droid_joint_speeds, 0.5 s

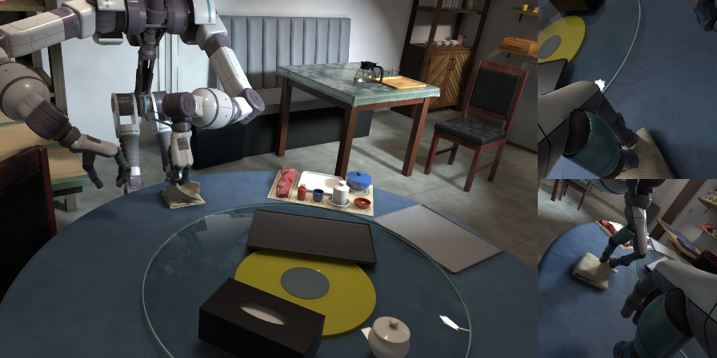R joints 95 60 -87 79 129 -59 -77, 742 -350 140, 3 14 -99, 20 97 15, 36, tips 21 30 153, 30 86 154, 6 86 154. L joints 73 10 -60 89 32 -96 58, 703 -126 89, -31 0 -95, -95 2 31, 0, tips 22 -45 154, 31 -64 155, 6 -61 154. Torso joints 483. Base. Camera 2048 -608 794, -76 48 -43, 49 86 9

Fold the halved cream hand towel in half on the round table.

[0.00, 0.00, 0.00, 0.00, 0.00, 0.00, 0.00, 0.70, 0.000, 0.000, 0.000, 0.000, 0.000, 0.000, 0.000, 0.000, 0.000, -0.06, 0.08, -0.06, 0.28, -0.19, -0.03, 0.13, 1.00, 0.000, 0.000, 0.000, 0.000, 0.000, 0.000, 0.000, 0.000, 0.000, 0.000, 0.000, 0.000, 0.000]
